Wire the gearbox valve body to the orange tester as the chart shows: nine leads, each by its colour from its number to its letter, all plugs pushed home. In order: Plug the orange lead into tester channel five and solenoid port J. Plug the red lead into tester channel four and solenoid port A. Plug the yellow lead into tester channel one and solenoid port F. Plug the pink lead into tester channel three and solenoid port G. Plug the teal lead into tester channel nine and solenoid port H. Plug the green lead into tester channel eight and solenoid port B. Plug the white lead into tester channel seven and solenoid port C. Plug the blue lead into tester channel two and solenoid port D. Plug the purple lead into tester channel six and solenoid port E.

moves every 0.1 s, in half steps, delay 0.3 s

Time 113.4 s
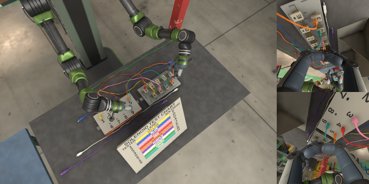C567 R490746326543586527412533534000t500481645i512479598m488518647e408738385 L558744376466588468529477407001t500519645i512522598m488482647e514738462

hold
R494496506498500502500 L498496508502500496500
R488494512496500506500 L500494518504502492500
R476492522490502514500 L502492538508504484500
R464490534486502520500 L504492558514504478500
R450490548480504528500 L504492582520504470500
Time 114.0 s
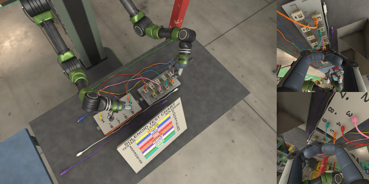C567 R490745326543586528412533534000t500481645i512479598m488518647e409737384 L558743376466588468529477407001t500519645i512522598m488482647e515737462

R440492558476504536500 L504494598524504466500
R434496562474506540500 L504500608526504462500
R432502566472506542500 L506504610528502462500
R430508566472506542500 L506510612530500462500
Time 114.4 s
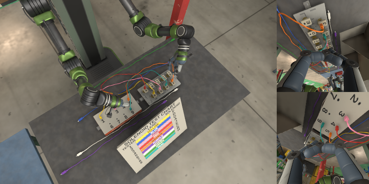C567 R485744330535591521409527533000t500481645i512479598m488518647e408741387 L559742384475593474525480405001t500519645i512522598m488482647e514739464

R430512566472506542500 L506514612530500462500
R430516566474506542500 L506518614530498460500
R430520566474508542500 L506520614530498460500
R430524566474508542500 L506524614532498460500
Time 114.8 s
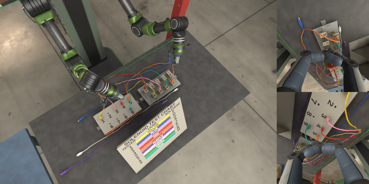C567 R474745339515599506406512533000t500481645i512479598m488518647e409747395 L561743401495599488520489403000t500519645i512522598m488482647e510745468

R430526566472508542500 L506528612532498462500
R432530564472506542500 L506532612532498462500
R432536564472506542500 L506534612532498462500
R434540562472506542500 L506538610532498462500
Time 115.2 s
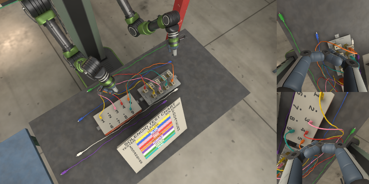C567 R463748349493599491407497536000t500481645i512479598m488518647e409753405 L562746419516599503520500402000t500519645i512522598m488482647e504753474

R436544560470508542500 L506542608532500462500
R438550558470508542500 L506548604532500462500
R440554556468506540500 L506552602532500462500
R444560552468506540500 L504558598532498462500
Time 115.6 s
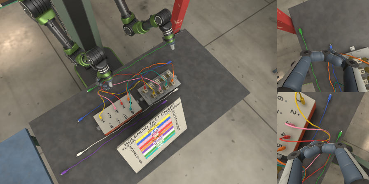C567 R452753359471593476411483541000t500481645i512479598m488518647e406760417 L564752437536591520523512403000t500519645i512522598m488482647e494760482

R448566548468506540500 L504564594532498462500
R454574542468506540500 L502574584532500462500
R460578538470504538500 L502582574532502464500
R468576530472502534500 L500584560530502466500
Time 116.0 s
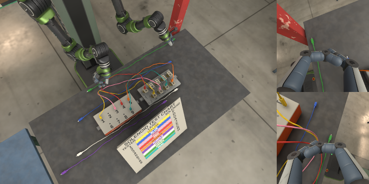C567 R442761367451579463417471549000t500481645i512479598m488518647e397766430 L566760453553578534526523406000t500519645i512522598m488482647e481768493

R476572522474502530500 L500580546526502470500
R484558514480502524500 L498564530520502478500
R490542508486502516500 L498546518514502484500
L498526508
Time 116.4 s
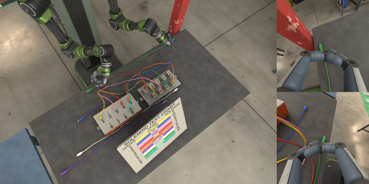C567 R435773373435560453426464556000t500481645i512479598m488518647e387770439 L567772466566559546532534411000t500519645i512522598m488482647e466771506

R496510502496500504500
hold
hold
hold
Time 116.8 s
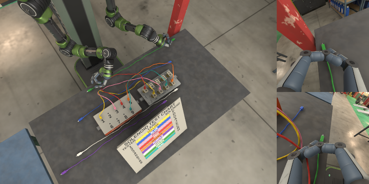C567 R433780375429548449431461561000t500481645i512479598m488518647e383771442 L567780470572547551535538415000t500519645i512522598m488482647e459772512

R494504498 L502502504
R488508494 L508506508
R478516488500502500500 L516516514
R470522482 L524522518
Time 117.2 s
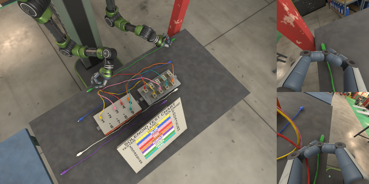C567 R433781375428547448431461561000t500481645i512479598m488518647e382771442 L567781470572547551535538415000t500519645i512522598m488482647e458772512

R466528478 L528528522500498500500
R464528476500502498500 L530528524
R468522480 L526524520
R476514486500502500500 L520518516
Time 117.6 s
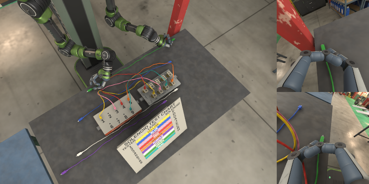C567 R430783373428547449431461561000t500481645i512479598m488518647e381771442 L570783472572547551535538415000t500519645i512522598m488482647e459772512

R484506492
R492502496
hold
hold
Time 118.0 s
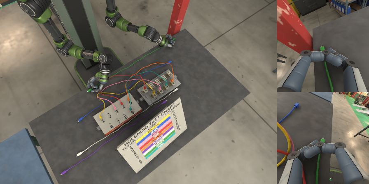C567 R426787369428547450432461562000t500481645i512479598m488518647e377771443 L574787475572547552536539415000t500519645i512522598m488482647e459772511

Lt500500501
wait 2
Lm500508500
Lt500501500m500516494
Lt500499500m500516494
Lt500483495m500516493
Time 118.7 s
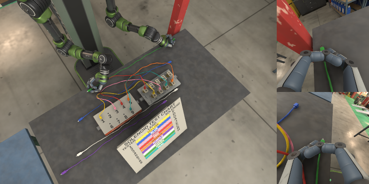C567 R425787369427547450432461562000t500481645i512479598m488518647e377771443 L575788475572547551536539415000t500518646i512522598m488482647e459772511

Lt500482495m500515492
Lm500515492
hold
Lt500487495m500517490
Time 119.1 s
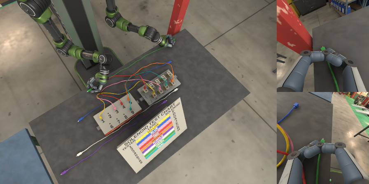C567 R425787369427547450432461562000t500481645i512479598m488518647e377771443 L575788475572547551536539415000t500515646i512522598m488494643e459772511

hold
hold
R498502500
R498504500
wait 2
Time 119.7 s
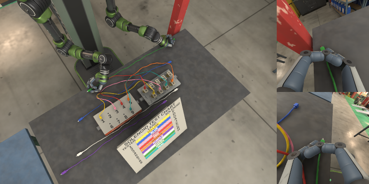C567 R425787369427547450432461562000t500481645i512479598m488518647e377771443 L575788475572547552536539415000t500514646i512522598m488493643e459772511

R498502500500500498500
hold
Rt500499500
R498500502500500500500t500498501
Rt500499500m500485495
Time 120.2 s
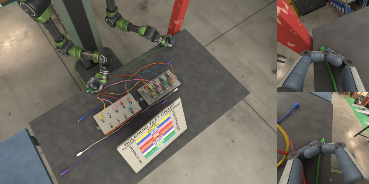C567 R425788369427547450432461562000t500481645i512479598m488518647e377771443 L575788475572547552536539415000t500514646i512522598m488493643e459772511

Rm500484494
Rt500511499m500484493
Rt500516496m500485492
Rm500485491
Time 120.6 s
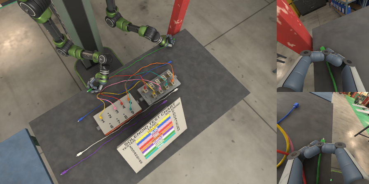C567 R425788369428547450432462562000t500481645i512479598m488511645e377771443 L575788475572547552536539415000t500514646i512522598m488493643e459772511

hold
Rt500512496
hold
hold
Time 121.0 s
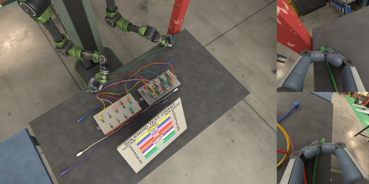C567 R425788369428547450432462562000t500485646i512479598m488506642e377771443 L575788475572547552536539415000t500514646i512522598m488493643e459772511

hold
R498488500502500498500 L498488500498500502500
R498476500504498494500 L496474500494500506500
R500452500510496488500 L492448496488498512500
R504434500516494480500 L486430492482498516500
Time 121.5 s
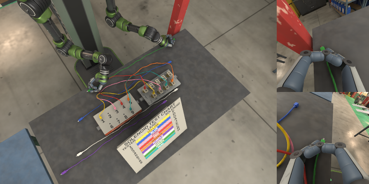C567 R425788369428547450432462562000t500486646i512479598m488506642e377771443 L575788475572547552536539415000t500514646i512522598m488493643e459772511

R512426498522492474500 L476420482476500524500
R522430496528492468500 L464424472470502528500
R534438494530490464500 L452430460468502532500
R544444494530490462500 L442440454468502534500
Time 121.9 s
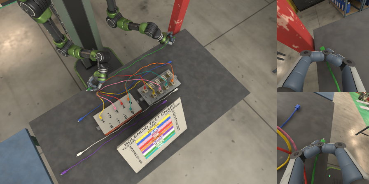C567 R426781369432555451428463558000t500486646i512479598m488506642e377771443 L573780474568554549534535413000t500514646i512522598m488493643e461772509

R552450492530488462500 L436452448468502536500
R560458492530488462500 L430464444466504536500
R564468492532488462500 L426476440466504536500
R568478492532488464500 L424484438468504536500
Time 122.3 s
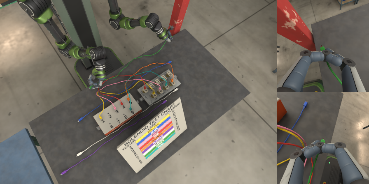C567 R432772368447574458418469549000t500486646i512479598m488506642e383770439 L566770468558573537528525407000t500514646i512522598m488493643e467771505

R566486490530488466500 L428492442470504534500
R560494492526490470500 L436496448474502530500
R546498494520492476500 L450500462480502524500
R532498496514496482500 L464500474486502518500
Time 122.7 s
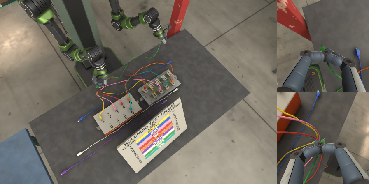C567 R443767367466589470410479539000t500486646i512479598m488506642e391768431 L555767458544587521522512403000t500514646i512522598m488493643e472771502

L478500486
hold
hold
hold
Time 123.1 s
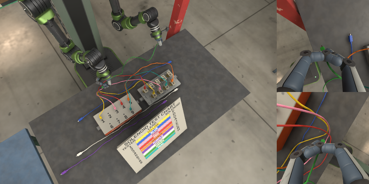C567 R451767366478595479407486533000t500486646i512479598m488506642e394766426 L547767451532594511520505402000t500514646i512522598m488493643e473770501

hold
hold
hold
hold
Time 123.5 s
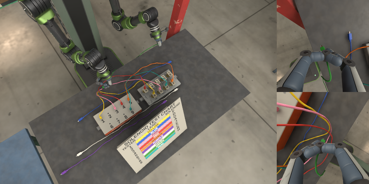C567 R451767366480596479406487533000t500486646i512479598m488506642e395766426 L546767451531595510520504402000t500514646i512522598m488493643e473770501

L498496500
R498492502e500492500 L498490500e502492498
R498478502e500480500 L498478500e502480498
R498462502e500462500 L498462502e500464500
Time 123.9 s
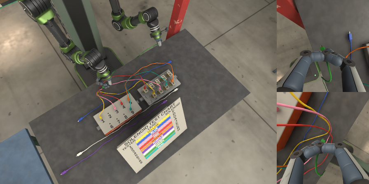C567 R451767366480596479406487533000t500486646i512479598m488506642e395766426 L546767451531595510520504402000t500514646i512522598m488493643e473770501

R498446500e502450498 L498446502e502450498
R498432500e506442494 L498432502e508442494
R498430500e506440494 L498430502e508442494
R498434502e506440496 L498434500e506442496
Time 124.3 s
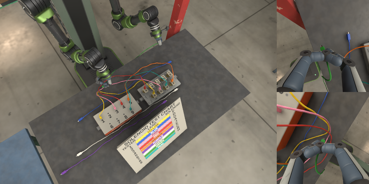C567 R451763366480596479406487533000t500486646i512479598m488506642e395764426 L546763451531595510520504402000t500514646i512522598m488493643e473768501

R498440502e502442498 L500438500e504442498
R498442502e500442500 L500440500e502442498
R498442502e500442500 L498440502e502442500
R498442502e500442498 L498442502e500442500
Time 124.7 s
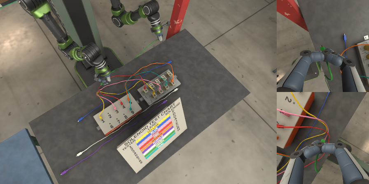C567 R451753366480596479406487533000t500486646i512479598m488506642e396755425 L546753451531595510520504402000t500514646i512522598m488493643e474759500

R498442500e500442498 L498442502e500442500
R498440500e502442498 L498440500e500442500
R498440500e502442498 L498440500e502442498
R498442502e500442500 L498442500e500442500
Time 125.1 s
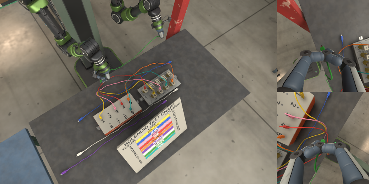C567 R451744366480596479406487533000t500486646i512479598m488506642e396745425 L546744451531595510520504402000t500514646i512522598m488493643e474750500

R498442502e500442500 L498442502e500442500
R498446502e498442502 L498444502e498442502
R498452502e494444504 L498452502e494444504
R498466502e494456504 L498464502e492456506
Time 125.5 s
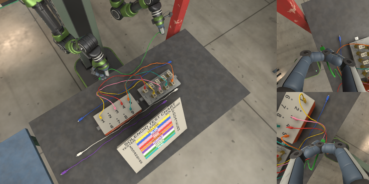C567 R451735366480596479406487533000t500486646i512479598m488506642e396736425 L546735451531595510520504402000t500514646i512522598m488493643e474741500

hold
hold
R498496500
L498498500
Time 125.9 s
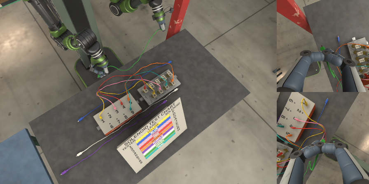C567 R451728366480596479406487533000t500486646i512479598m488506642e395728426 L546728451531595510520504402000t500514646i512522598m488493643e473732501

R498496500
hold
hold
B502500499
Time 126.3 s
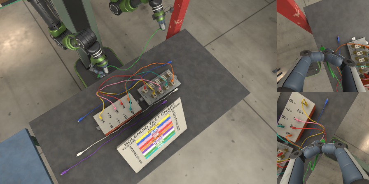C567 R451727366480596479406487533000t500486646i512479598m488506642e395726426 L546727451531595510520504402000t500514646i512522598m488493643e473730501

B509501496
B520501491
B532502485
B542502481
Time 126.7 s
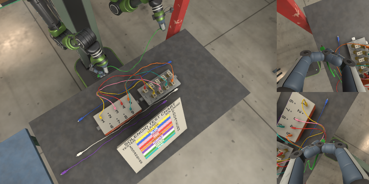C567 R451727366480596479406487533000t500486646i512479598m488506642e395726426 L546727450531595510519504402000t500514646i512522598m488493643e473730501

B549503478
B552503476
B553503475
B550502476
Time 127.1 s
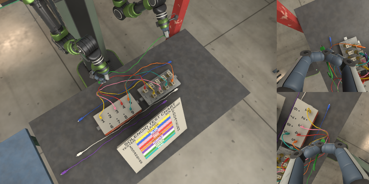C567 R454727353479596480408488537000t500486646i512479598m488506642e400726417 L553727433531595508515504401000t500514646i512522598m488493643e481730489

B544502479
B536502483
B526502488
L496496506 B514501493
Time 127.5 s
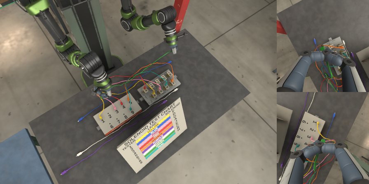C567 R458727332477596482411487543000t500486646i512479598m488506642e407726400 L562727405532595506508504400000t500514646i512522598m488493643e493730466

hold
hold
hold
hold
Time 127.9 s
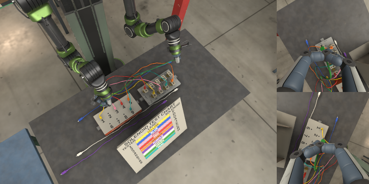C567 R459727323477596483412487546000t500486646i512479598m488506642e411726391 L565727393532595505505504400000t500514646i512522598m488493643e499730454

hold
hold
hold
hold
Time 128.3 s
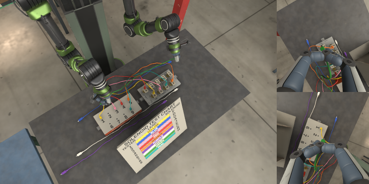C567 R458727324477596482412487546000t500486646i512479598m488506642e411726391 L564727394532595505505504400000t500514646i512522598m488493643e499730454

hold
hold
hold
hold
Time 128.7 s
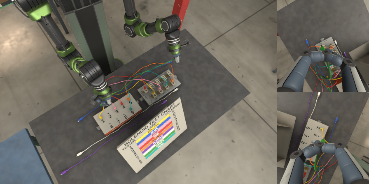C567 R458727324477596483412487546000t500486646i512479598m488506642e411726391 L565727393532595505505504400000t500514646i512522598m488493643e499730454

R504504500502498496500 L490502496498500502500
R512508498504498492500 L480504492496500508500
R528518496510496486500 L462512482490502516500
R544528492514494478500 L444520472486502522500
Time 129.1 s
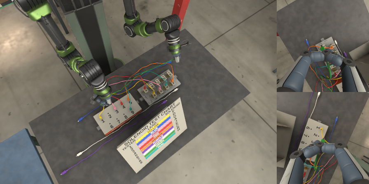C567 R458727324477596483412487546000t500486646i512479598m488506642e411726391 L564727394532595505505504400000t500514646i512522598m488493643e499730454

R558544488520490470500 L426532462482504530500
R566556486524488464500 L416540454478504536500
R566568486526488462500 L410552452476504542500
R562576488528488460500 L412562452474504544500
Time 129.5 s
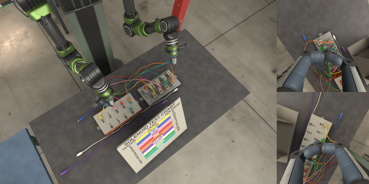C567 R463730323485598487410492543000t500486646i512479598m488506642e411726390 L558730390524597500504499400000t500514646i512522598m488493643e498731455

R554584488528488458500 L418576458476502544500
R546592488528488458500 L426586462476502544500
R540596486528490456500 L436598468476502544500
R534598484526490458500 L448604474476500544500
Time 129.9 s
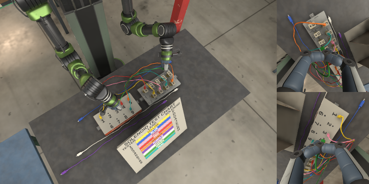C567 R475741321505600501407504537000t500486646i512479598m488506642e410726388 L545738382502599488503487401000t500514646i512522598m488493643e494731459

R524596488524492460500 L462604482478500540500
R512590494520494464500 L474596488480498536500
R500572504514498472500 L486576494486498526500
R494550510510500480500 L492554500490498518500
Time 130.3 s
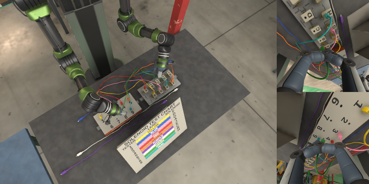C567 R482756319526595518407519533000t500486646i512479598m488506642e407726387 L534753376479595476507476403000t500514646i512522598m488493643e488732465

R494528510
R496514506502500494500 L498512502
hold
R498500502
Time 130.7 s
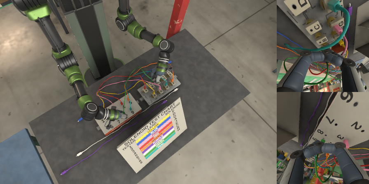C567 R483767319539588526410530533000t500486646i512479598m488506642e405726387 L532765375466588468511470405000t500514646i512522598m488493643e486732468

hold
hold
hold
hold
